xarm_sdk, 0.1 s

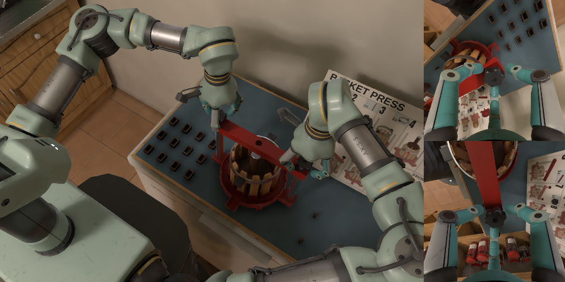R 471 -268 268, 0 0 -100, 73 -68 0, 46, tips 0 -31 146, 28 15 146, -27 16 147. L 478 -19 270, 0 0 -100, 10 100 0, 46, tips 0 31 147, 27 -16 146, -27 -15 146. Base. Camera 46 -311 990, 42 31 -85, 56 -83 -3
right.set_servo_cartesian([470.8, -268.1, 268.4, 180.0, 0.1, 47.1])
right.set_gripper_position(278)
right.move_thumb(0.0, -30.7, 146.1)
right.move_index(27.5, 15.3, 146.1)
right.move_middle(-27.3, 15.6, 147.0)
left.set_servo_cartesian([477.7, -19.1, 269.7, -179.9, 0.0, 174.5])
left.set_gripper_position(278)
left.move_thumb(0.0, 31.3, 146.8)
left.move_index(27.0, -15.6, 146.5)
left.move_middle(-27.3, -15.3, 146.3)
base.move(0.0, 0.0, 0.0)

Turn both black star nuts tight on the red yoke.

right.set_servo_cartesian([471.4, -268.0, 268.3, 180.0, 0.0, 79.4])
right.set_gripper_position(277)
right.move_thumb(0.0, -31.2, 146.1)
right.move_index(27.6, 15.2, 146.2)
right.move_middle(-27.0, 15.8, 146.5)
left.set_servo_cartesian([477.3, -19.0, 269.7, -180.0, 0.0, 206.8])
left.set_gripper_position(277)
left.move_thumb(0.0, 31.9, 146.3)
left.move_index(27.7, -16.2, 146.4)
left.move_middle(-27.5, -15.2, 146.3)
